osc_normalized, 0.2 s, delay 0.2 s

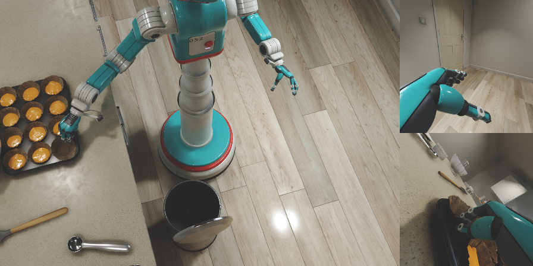R 249 -501 947, 30 -34 -89, 59 -67 45, 0, tips 10 25 83, 16 34 83, 4 36 83, -7 26 44, -14 26 40. L 250 249 897, 76 -41 -51, -56 -81 -18, 63, tips 10 8 81, 14 -69 82, 3 -70 83, -8 -70 80, -19 -69 68. Camera 1009 -286 2429, -41 12 -91, 28 96 0

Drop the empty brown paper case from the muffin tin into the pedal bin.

[-0.004, 0.000, 0.044, 0.000, 0.000, 0.000, 1.00, 0.003, 0.024, -0.011, -0.004, -0.018, -0.004, -0.002, -0.015, -0.004, 0.000, 0.000, -0.008, 0.003, 0.000, -0.008, 0.000, 0.000, 0.000, 0.000, 0.000, 0.000, -1.00, 0.000, 0.000, 0.000, 0.000, 0.000, 0.000, 0.000, 0.000, 0.000, 0.000, 0.000, 0.000, 0.000, 0.000, 0.000]
